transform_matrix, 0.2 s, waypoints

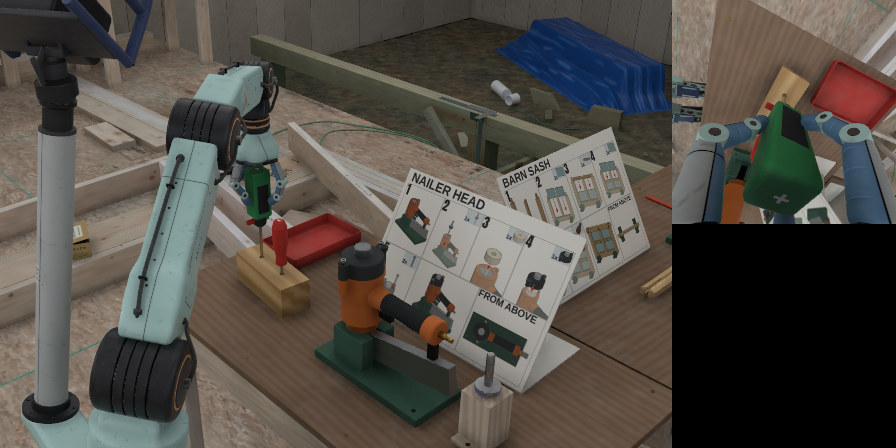R 424 408 218, -1 -1 -100, 100 -5 -1, 42, tips 0 -27 146, 26 15 145, -25 15 145. Base. Camera -374 -888 971, 54 70 -48, 79 -61 -1
matrix: 0.054 0.999 -0.008 0.424 0.999 -0.054 -0.005 0.408 -0.006 -0.007 -1.000 0.218; gripper: 0.042; thumb: 0.000 -0.027 0.146; index: 0.026 0.015 0.145; middle: -0.025 0.015 0.145
base: 0.000 0.000 0.000

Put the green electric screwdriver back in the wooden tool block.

matrix: 0.053 0.999 -0.007 0.425 0.999 -0.053 -0.005 0.408 -0.005 -0.006 -1.000 0.218; gripper: 0.027; thumb: 0.000 -0.003 0.135; index: -0.016 -0.002 0.117; middle: 0.017 -0.002 0.116
